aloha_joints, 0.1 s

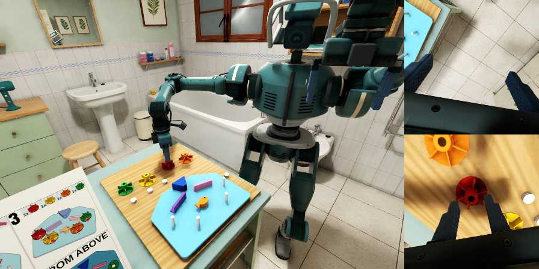R joints 80 88 -85 113 -92 85 -111, 360 -429 70, 0 0 -100, 70 71 0, 38. L joints 144 25 -112 88 -43 98 -124, 403 108 383, 0 0 -100, 0 100 0, 110. Torso joints 333. Base. Camera 885 11 527, -78 -40 -48, -43 90 -5
[2.512, 0.445, -1.949, 1.529, -0.751, 1.706, -2.164, 1.00, 1.391, 1.535, -1.483, 1.969, -1.608, 1.488, -1.932, 0.34, 0.333, 0.000, 0.000, 0.000]

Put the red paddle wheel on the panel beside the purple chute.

[2.512, 0.445, -1.949, 1.529, -0.751, 1.706, -2.165, 1.00, 1.385, 1.533, -1.487, 1.968, -1.613, 1.479, -1.931, 0.34, 0.333, 0.000, 0.000, 0.000]
